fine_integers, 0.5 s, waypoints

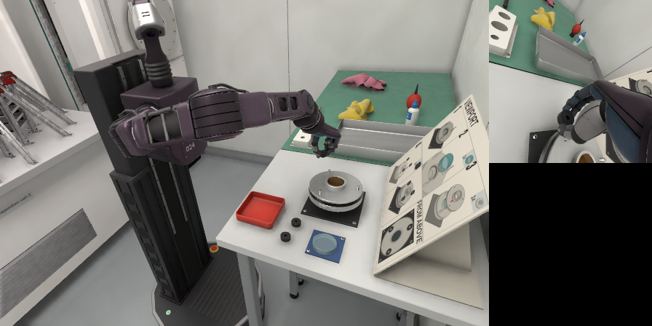R 478 128 977, 0 0 -100, 59 81 0, 18, tips 12 24 104, 20 54 106, 5 54 104, -8 35 48, -18 34 44. Base. Camera 647 -600 1432, -43 72 -54, 88 46 -10
47763,12798,97659,9667,29859,-65,1776,1241,2365,10393,1986,5417,10553,548,5384,10411,-826,3463,4763,-1815,3417,4357,0,0,0

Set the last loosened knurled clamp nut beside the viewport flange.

43218,17056,90498,9681,29866,-87,320,1444,3949,9974,1853,4386,10240,519,4864,10200,-836,3431,4815,-1785,3420,4358,-15,13,1
